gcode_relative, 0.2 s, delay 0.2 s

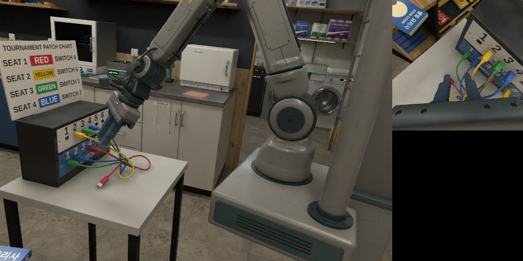R 511 210 152, 41 32 -86, 85 -47 23, 26. Base. Camera -46 743 453, 43 -84 -33, -87 -48 10

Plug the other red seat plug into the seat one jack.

G91 G1 X-7.0 Y-5.2 Z-18.6 A-3.9 B-3.6 C13.1 S26.7
